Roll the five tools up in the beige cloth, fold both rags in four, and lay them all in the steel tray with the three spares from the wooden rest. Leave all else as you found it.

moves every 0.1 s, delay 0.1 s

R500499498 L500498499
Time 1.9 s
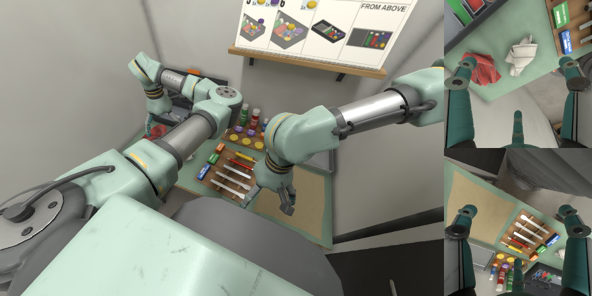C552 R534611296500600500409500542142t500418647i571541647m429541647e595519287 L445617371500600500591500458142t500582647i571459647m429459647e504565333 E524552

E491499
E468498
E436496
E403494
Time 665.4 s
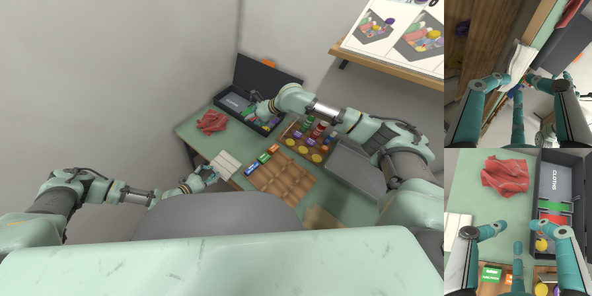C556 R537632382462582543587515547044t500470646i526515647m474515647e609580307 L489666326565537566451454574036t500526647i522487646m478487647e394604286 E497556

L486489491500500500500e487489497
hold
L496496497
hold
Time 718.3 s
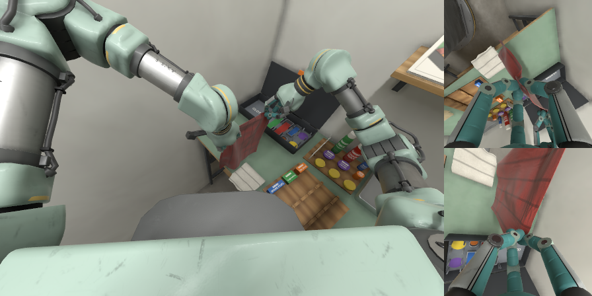C557 R543608361454588513458465584005t500505644i491512642m495488643e608586302 L503607329513593535437480575000t500510644i503496642m493496643e434519318 E497556

Rm532496475
hold
hold
hold
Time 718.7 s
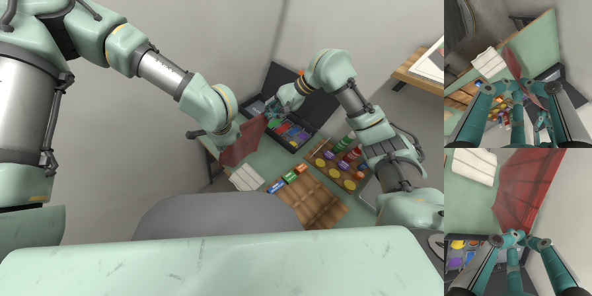C556 R545608359454588514458465584007t500506643i490512641m496488643e610586300 L504607328513593535437480575000t500510644i503496642m493496643e436519317 E497556

Rm533496474
Rm534495473
hold
Ri483472477m534495472
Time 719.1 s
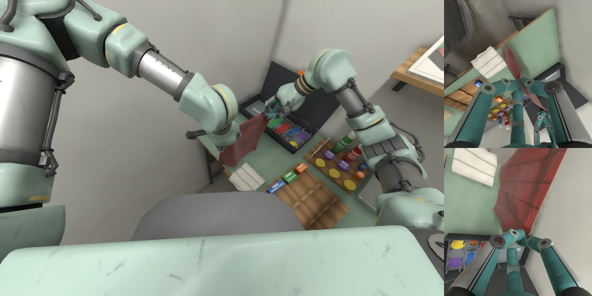C557 R543608361454588513457465584007t500506644i490513641m495488644e608586302 L503607329513593535437480575000t500510644i503496642m493496643e434519318 E497556

hold
hold
Rt500519484
R499498499 L499499498500500501500
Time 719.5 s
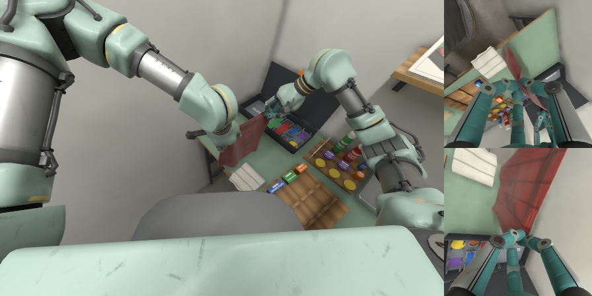C557 R543608361454588513457465584007t500506644i490513641m495488644e608586302 L503607329513593535437480575000t500510644i503496642m493496643e434519318 E497556

R498497499 L499499499498499505500
R497496499 L500499500497498510500
R497496500 L500499501496498513500
R496496501 L500500502495498515500
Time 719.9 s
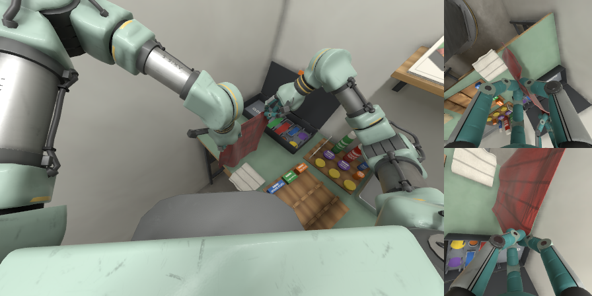C556 R545607359455588514458465584007t500506644i490513641m495488644e610586300 L504608328507594533438478575000t500510644i503496642m493496643e439517317 E497556

R495497502 L499500503495498515500
R494497503 L498501504495497515500
R493498503 L497502505495497515500
R493498504 L496502506496497515500
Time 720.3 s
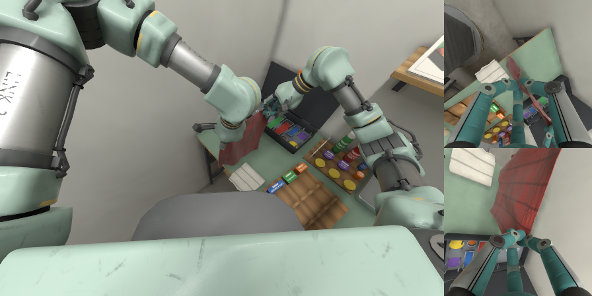C557 R541607362454588513458465584009t500507643i487512640m496489644e606585303 L501608331487595527440471574000t500510644i503496642m493496643e450514316 E497556

R492499506m533495473 L495503507496498515500
R491501509i487472479 L494504509495498515500
R489503512 L492505512495498515500
R487506514 L490506514495498514500
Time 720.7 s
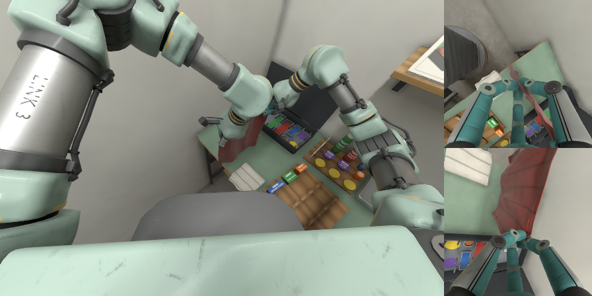C557 R539607364454588513458465584010t500508643i486512639m495488644e604585305 L500610334472594522443465575000t500510644i503496642m493496643e457514316 E497556

R486507515e477507513 L487507516
R485508516 L485508517499499505500
R484509517 L484510517
R483511517 L483511518
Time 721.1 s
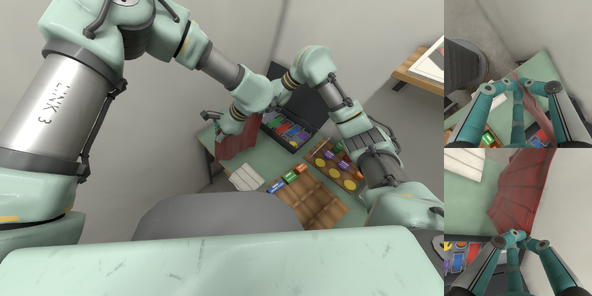C557 R535610370454588513458466584010t500508643i486512639m495488644e598587308 L496612339462591518446462575000t500510644i503496642m493496643e461518316 E497556

R484512518 L483512518
R484513518 L483514518
R484514518 L484515518
R484516518 L484516518
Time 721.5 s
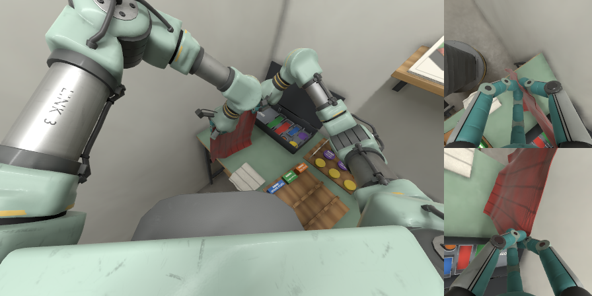C557 R530615376454588513458466584010t500508642i486512639m496488643e591589312 L491617345462591518446462575000t500510644i503496642m493496643e458522318 E497556

R485517517 L484517517
R485517516 L485518517
R486518515 L485519516
R486519515 L486520515
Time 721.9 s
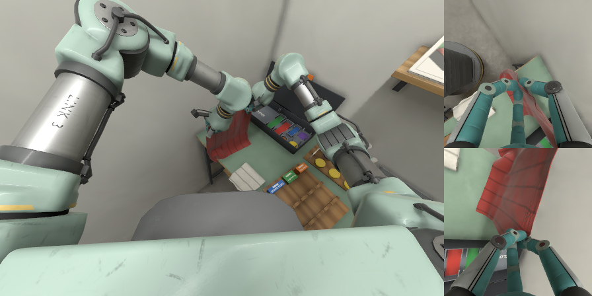C557 R525621382454588513458466584010t500508642i485512639m495488643e583591314 L486623351462591518446462575000t500510644i503496642m493496643e454528320 E497556

R488520514 L487520513
R488520513 L488520512
R490520511 L490521511e491528504
R491521509 L490521510e489532504
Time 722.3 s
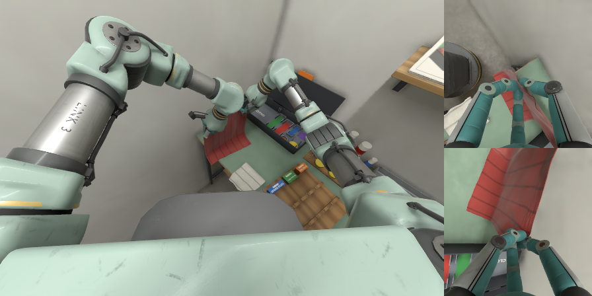C557 R521628387454588513458466584010t500508642i485512639m495488643e576592316 L482630356462591518446462575000t500510644i503496642m493496643e451535322 E497556

R492521508 L491522508e491531503
R493520506 L492520506e494527502
R495513503 L495513504
R497506501 L497506501
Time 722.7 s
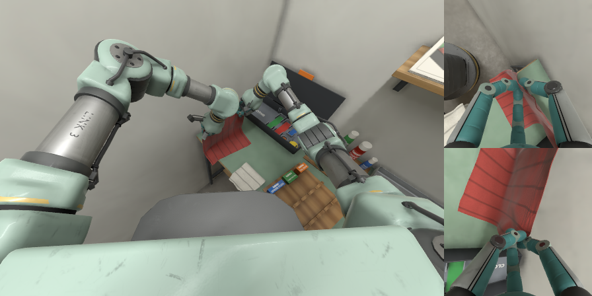C557 R519635390454588513457466584010t500508642i485512639m496488643e571593316 L480637359462591518446462575000t500510644i503496642m493496643e449544323 E497556

hold
hold
hold
hold
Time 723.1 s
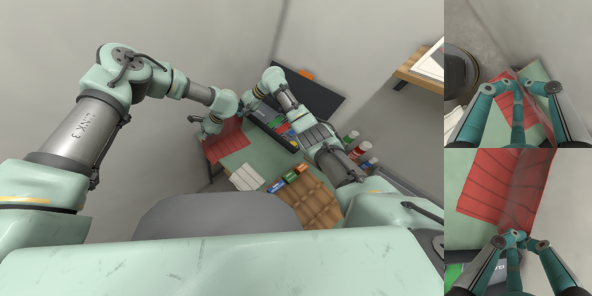C557 R519636391454588513458465584011t500508642i485512639m495488643e570593317 L479638360462591518446462575000t500510644i503496642m493496643e448545323 E497556

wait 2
R500498498 L500499498
R501500495501501500500 L500501496
R502503493 L501504494501500501500
R503506491502501500500 L502507493502500502500
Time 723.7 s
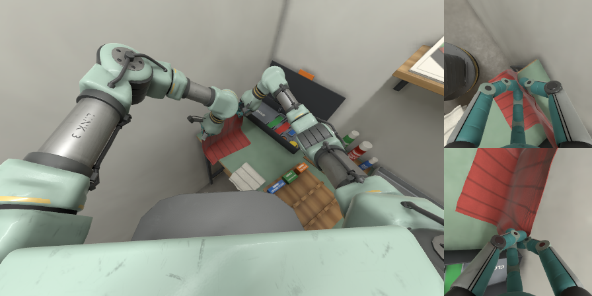C557 R519636390454588514458465584011t500509642i485512639m496488643e570594316 L480638359462591518446462575000t500510644i503496642m493496643e448546323 E497556

R504507490502501501500 L502508492t500478486
R504508490502502501500 L502508492502500502500
R504509489502502501500e503508495 L502508491502500502500e503513500
R503509490502502501500t500516486e504512489 L502509491502501502500e502516500
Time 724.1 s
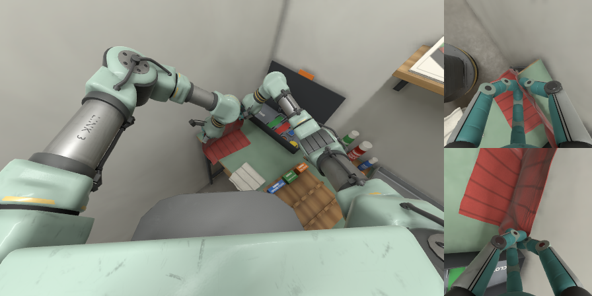C557 R520639388454587516459463584011t500509642i485512639m496488643e573598313 L480641358460590520446460574000t500510644i503496642m493496643e450547323 E497556

R504509489503501501500e504513488 L502510491502501501500e501518500
R504510489503501501500 L501511491502500501500e504516500
R504511488502501501500 L501511491502500502500e505514499
R504512488502502501500 L501512491502500502500e506516499
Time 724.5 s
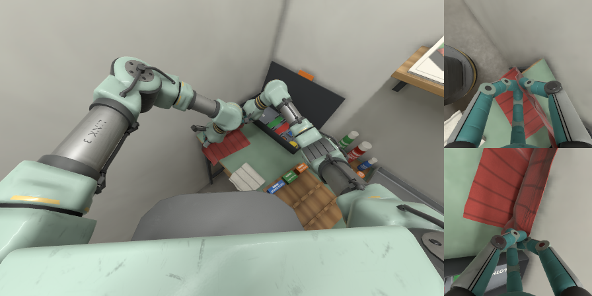C557 R521643385453586519461461583011t500509642i485512639m496488643e576603309 L481645355459588522448457574000t500510644i503496642m493496643e451552323 E497556

R505512488502502501500 L502512491502500502500e502517498
R505513488502502501500 L501513490502500502500e502520498
R504514488502502501500 L501513491503500502500i478515480e503521498
R503513489 L500513491
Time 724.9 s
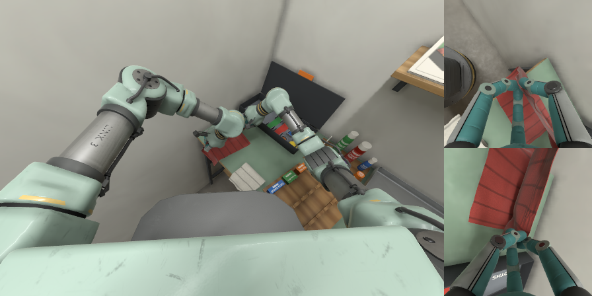C557 R523647382453585522463459583011t500509642i485512639m496488643e578607304 L482649353457587524449454573000t500510644i503496642m493496643e452557323 E497556

R503514489502501501500 L501513492502500501500
R503512490503501501500 L500512492502500502500
R503513490 L500512493e503517497
R503512491503502501500 L500511493502501502500e502520497
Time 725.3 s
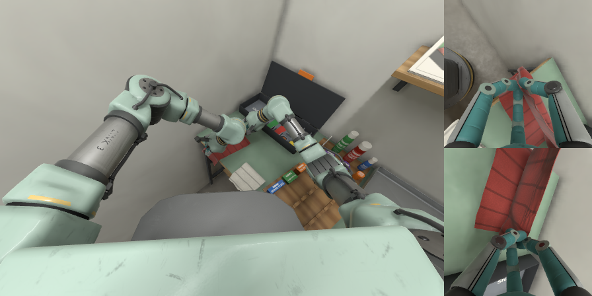C557 R524652378452584525465456583011t500509642i484512639m496487643e581612299 L482654350454585526450451571000t500510644i503496642m493496643e454562322 E497556

R502512492 L500512493502501501500e501521497
R502512492502502501500 L499511494502500502500e502518496
R501511493502502501500 L499511494502500502500
R502511493502502501500 L500510495502500502500
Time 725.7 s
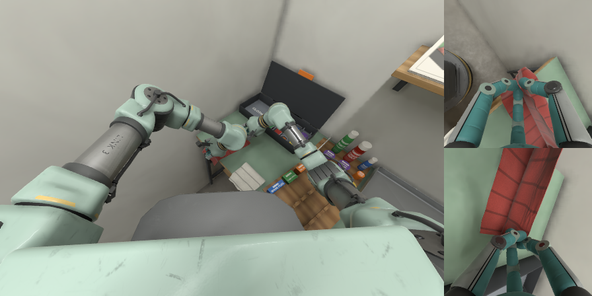C557 R525657376451583527467453582012t500509642i484512639m496487643e582615295 L482658349453584528451449571000t500510644i503496642m493496643e455568321 E497556

R501510493502501501500t500511491i492477484m530497476 L500510495e502517496
R500507495502501500500 L500507496502500501500
hold
Ri493478485
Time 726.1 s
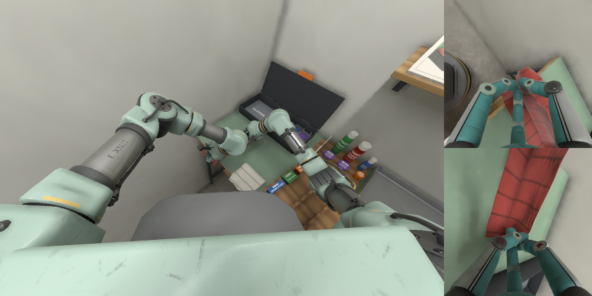C557 R526661375451582530469452582015t500513639i481507636m498487641e583617292 L483662348451582529452447570000t500510644i503496642m493496643e455571320 E497556

hold
Rt500511490
hold
hold
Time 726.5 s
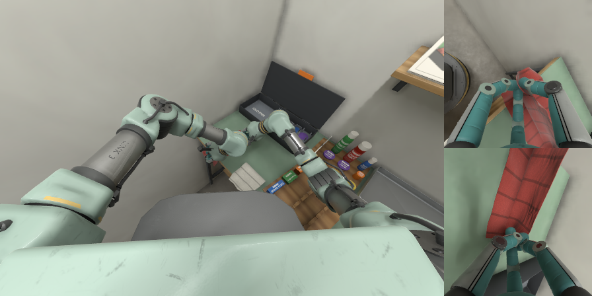C557 R528661373452582531469451582015t500513639i480507635m499486641e584618290 L485662346451582530453446570000t500510644i503496642m493496643e457572319 E497556

hold
Rt500509492
Rt500509492 L499498499
R499492500 L497492501
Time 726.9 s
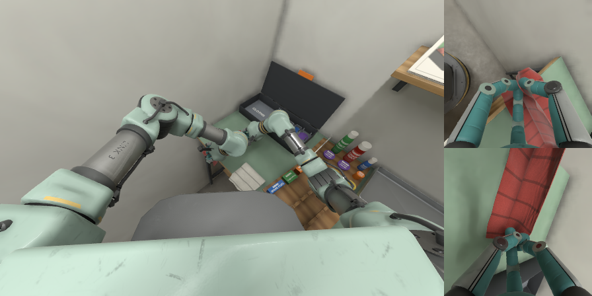C557 R526661375451582530469451582017t500514638i480507635m498486641e582618292 L483662347451582530452446570000t500510644i503496642m493496643e455572320 E497556

R498484501 L496485504
R497478503 L494479507
R496475504 L494477509
R496476505 L493477509
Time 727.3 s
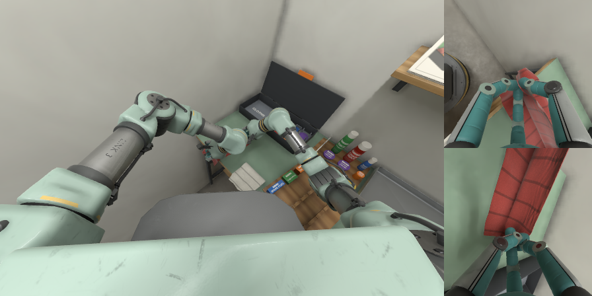C557 R525657375451582530469451582017t500514638i480507635m498486641e583617293 L482659349451582530452446569000t500510644i503496642m493496643e454569321 E497556

R496476505 L493477510
R496478506 L492479510
R495479506t500510491 L492480511
R495480507 L492481512
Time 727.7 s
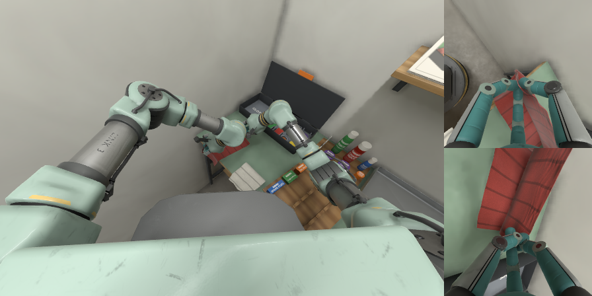C557 R524650377451582530469451582016t500514638i480506635m499486641e583613296 L480652352451582530452446569000t500510644i503496642m493496643e451564322 E497556

R494480508 L492480513
R493481508 L491480514
R493481509 L490481514
R492482510 L490482515
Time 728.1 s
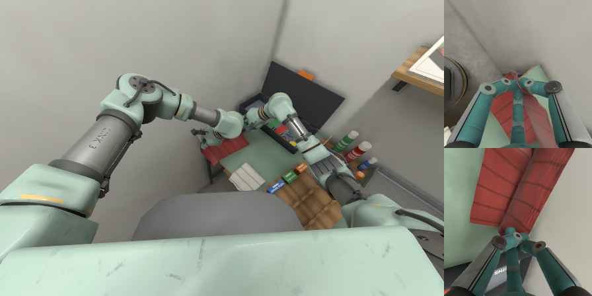C557 R523644380451582530469451582016t500513639i480506635m499486641e582610300 L478646357451582530452446570000t500510644i503496642m493496643e449560323 E497556

R492483511 L490484515
R492486511 L490486515
R492489511 L490489515
R493493511 L491493514
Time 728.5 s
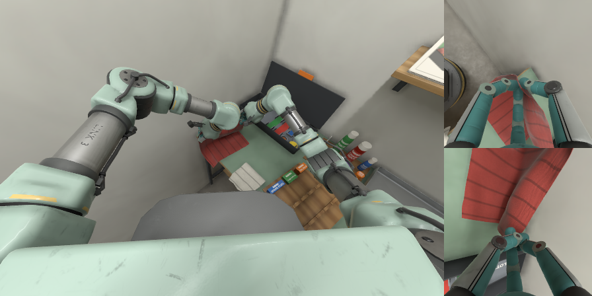C557 R521639384451582530469451582016t500513638i480506635m499486641e580607304 L475641362451582530452446570000t500510644i503496642m493496643e446556323 E497556

R493497511 L491497513
R492500511 L491500512
R492502510 L491503512
R493504510 L492505512
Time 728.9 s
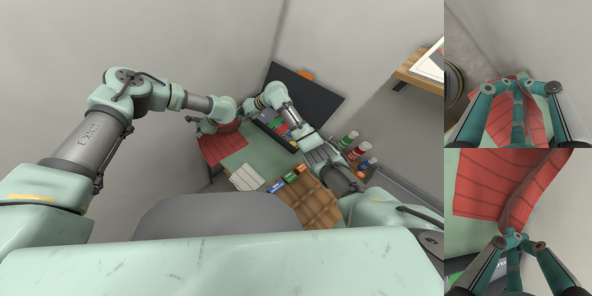C557 R518638388451582530469451582016t500513638i480506635m499486641e575604308 L472640367451582530452446570000t500510644i503496642m493496643e444557323 E497556

R493507510 L492508511
R493510511 L492511510
R493512511 L493513510
R494509507 L494510507
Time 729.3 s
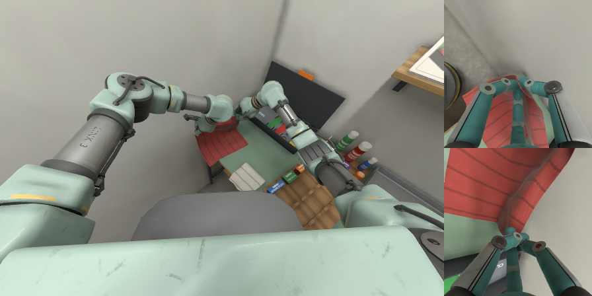C557 R519641390452582531469451582016t500513638i480506635m499486641e574604307 L472642370451582530453446570000t500510644i503496642m493496643e446560322 E497556

R497505503
R498501500
hold
hold
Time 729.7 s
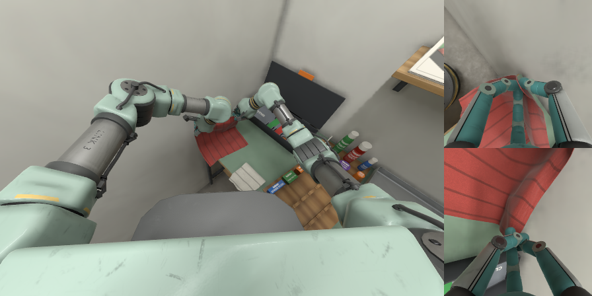C557 R515644394451582530469451582016t500513638i480506635m499486641e570603310 L468645373451582530452446570000t500510644i503496642m493496643e444563322 E497556

hold
hold
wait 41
R500496494 L501496494
R501495489 L503495489
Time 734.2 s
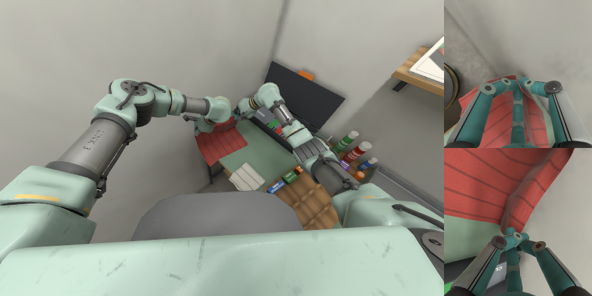C557 R515644394451582530469451582016t500513638i480506635m499486641e569603310 L468645373451582530452446570000t500510644i503496642m493496643e444563322 E497556

R502495485 L504494484
R502495483 L505494482
R503496482 L505495481
R504497482 L506497480
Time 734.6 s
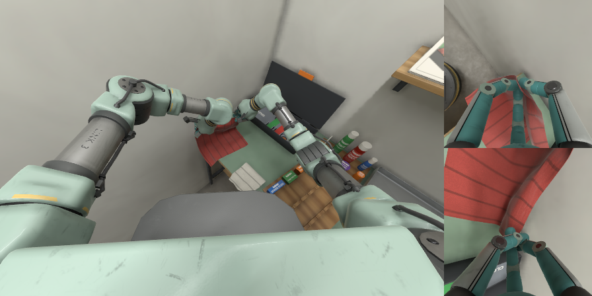C557 R516643390451582531469451581016t500513638i480506635m499486641e572605308 L470644369451582530452446569000t500510644i503496642m493496643e444561322 E497556

R504498481 L506499480
R505500481 L507500480
R505502479 L507501479
R506503479e508510487 L507503478
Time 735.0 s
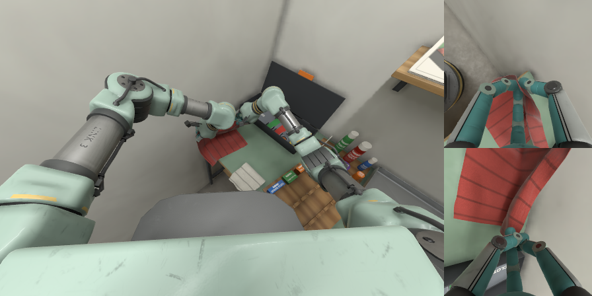C557 R519643383452582531470451582016t500513638i480506635m499486641e578608303 L474644362452582531453446570000t500510644i503496642m493496643e446559322 E497556

R506504479 L507504479
R506504481 L507505480
R506505483 L507506482
R506506484 L507506484
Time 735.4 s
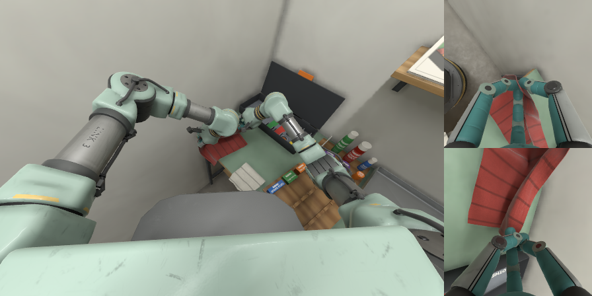C557 R519645378451582531469451581016t500513638i480506635m499486641e581612299 L475646356451582530452446569000t500510644i503496642m493496643e446560323 E497556

R506506486 L506506486
R505506486 L505507487
R505507487 L505507487
R505507488 L505508488
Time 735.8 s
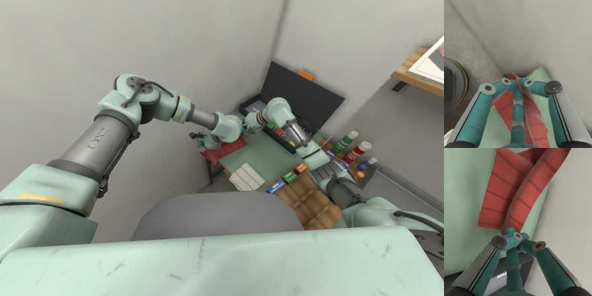C557 R524647373452582531469451582016t500513638i480506635m499486641e585614294 L479648351451582530453446570000t500510644i503496642m493496643e449561322 E497556

R505508489 L505509489
R504507491 L504509491
R503506493 L503506494
hold
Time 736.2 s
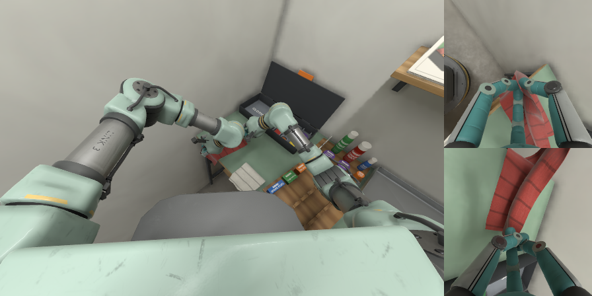C557 R525650369452582531469451582016t500513638i480506635m499486641e587615291 L480651348451582530453446570000t500510644i503496642m493496643e452563321 E497556

L500500498
L499499498
hold
hold
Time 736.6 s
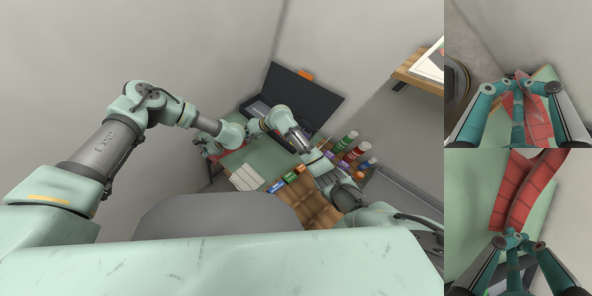C557 R524651370451582530469451581016t500513638i480506635m499486641e586616292 L479652349451582530452446569000t500510644i503496642m493496643e450564322 E497556

hold
hold
hold
hold
hold
R499498499
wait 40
R498492504503495498500 L498492501
R496485508506490496500 L497485504
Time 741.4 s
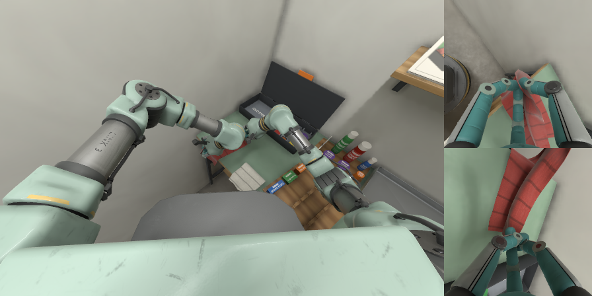C557 R526651369452582531469451582016t500513638i480506635m499486641e588616290 L481652347451582530453446570000t500510644i503496642m493496643e452564321 E497556

R495479511508486495500 L496478506
R495478511509484494500 L496477506
R496477511509484494500 L497477505
R497477510509484494500 L498476505
